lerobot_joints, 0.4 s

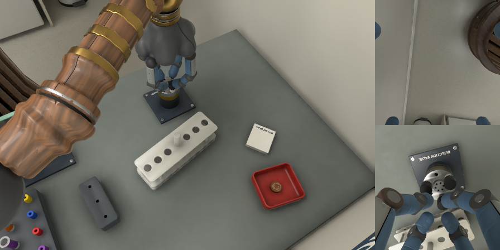R joints 42 85 -83 112 88 -98 95, 627 -142 130, 0 0 -100, 90 -43 0, 23, tips 0 -22 179, 21 0 179, 0 22 179, -21 0 179. L joints -103 -66 104 136 82 -116 144, 468 356 109, 1 -1 -100, 0 -100 1, 195, tips 0 110 179, 110 0 179, 0 -110 179, -110 0 179. Torso joints 259. Base. Camera 688 -595 688, -1 50 -86, 100 6 2
{"right_j1.pos": 42.3, "right_j2.pos": 85.3, "right_j3.pos": -82.7, "right_j4.pos": 112.1, "right_j5.pos": 88.0, "right_j6.pos": -98.3, "right_j7.pos": 94.6, "right_grip.pos": 12, "right_thumb_x.pos": 0.0, "right_thumb_y.pos": -21.5, "right_thumb_z.pos": 178.7, "right_index_x.pos": 21.2, "right_index_y.pos": -0.2, "right_index_z.pos": 178.9, "right_middle_x.pos": 0.0, "right_middle_y.pos": 21.5, "right_middle_z.pos": 178.8, "right_ring_x.pos": -21.2, "right_ring_y.pos": 0.0, "right_ring_z.pos": 178.8, "left_j1.pos": -102.5, "left_j2.pos": -66.3, "left_j3.pos": 103.9, "left_j4.pos": 136.2, "left_j5.pos": 82.1, "left_j6.pos": -115.5, "left_j7.pos": 144.0, "left_grip.pos": 100, "left_thumb_x.pos": 0.0, "left_thumb_y.pos": 109.8, "left_thumb_z.pos": 178.8, "left_index_x.pos": 109.8, "left_index_y.pos": 0.0, "left_index_z.pos": 178.8, "left_middle_x.pos": 0.0, "left_middle_y.pos": -109.8, "left_middle_z.pos": 178.8, "left_ring_x.pos": -109.8, "left_ring_y.pos": 0.0, "left_ring_z.pos": 178.8, "t1.pos": 258.9, "forward.pos": 0.0, "left.pos": 0.0, "turn_left.pos": 0.0}

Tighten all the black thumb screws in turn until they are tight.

{"right_j1.pos": 42.5, "right_j2.pos": 85.3, "right_j3.pos": -83.1, "right_j4.pos": 112.1, "right_j5.pos": 88.2, "right_j6.pos": -98.1, "right_j7.pos": 50.8, "right_grip.pos": 12, "right_thumb_x.pos": 0.0, "right_thumb_y.pos": -21.1, "right_thumb_z.pos": 178.9, "right_index_x.pos": 21.1, "right_index_y.pos": -0.3, "right_index_z.pos": 179.2, "right_middle_x.pos": 0.3, "right_middle_y.pos": 21.3, "right_middle_z.pos": 179.3, "right_ring_x.pos": -21.2, "right_ring_y.pos": 0.0, "right_ring_z.pos": 179.1, "left_j1.pos": -102.4, "left_j2.pos": -66.1, "left_j3.pos": 103.5, "left_j4.pos": 136.3, "left_j5.pos": 81.7, "left_j6.pos": -115.4, "left_j7.pos": 143.8, "left_grip.pos": 100, "left_thumb_x.pos": 0.0, "left_thumb_y.pos": 109.8, "left_thumb_z.pos": 178.8, "left_index_x.pos": 109.8, "left_index_y.pos": 0.0, "left_index_z.pos": 178.8, "left_middle_x.pos": 0.0, "left_middle_y.pos": -109.8, "left_middle_z.pos": 178.8, "left_ring_x.pos": -109.8, "left_ring_y.pos": 0.0, "left_ring_z.pos": 178.8, "t1.pos": 261.6, "forward.pos": 0.0, "left.pos": 0.0, "turn_left.pos": 0.0}
